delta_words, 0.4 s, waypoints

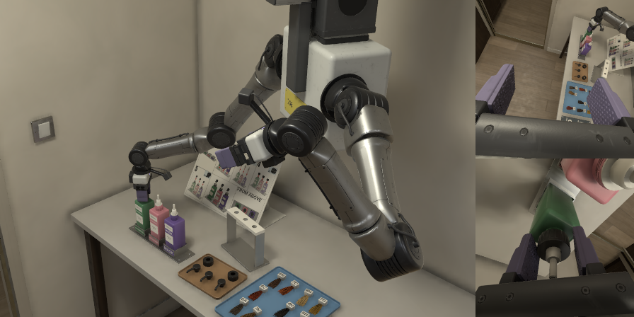R -344 1142 1877, 1 100 1, -5 1 -100, 45. L 11 534 1059, -65 51 57, 65 -3 76, 94. Base. Camera 1313, 0 46 89, 100 -1 0

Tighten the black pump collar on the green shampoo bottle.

R left 1 ccw 33 L right 0 B500500500
